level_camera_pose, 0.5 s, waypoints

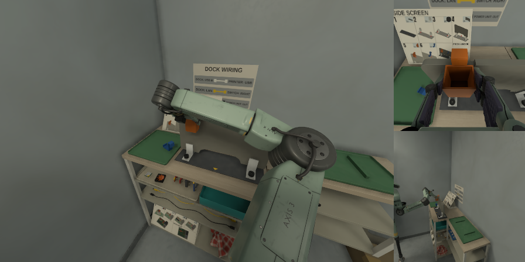R -22 263 560, 27 64 72, 93 0 -36, 53. Base. Head 7 30. Camera 1366, 0 51 86, 100 0 0
R494566390527564572593500464053 B500500500 E500500

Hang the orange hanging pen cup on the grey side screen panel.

R498566390527564572593500464040
